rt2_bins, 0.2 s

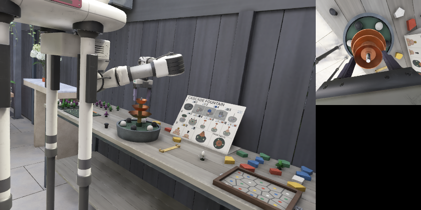R 623 95 236, 0 1 -100, 96 -27 0, 77. Base. Camera -301 -890 446, 73 66 -17, 68 -72 11

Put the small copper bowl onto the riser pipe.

0 128 128 127 128 127 128 42 128 128 128
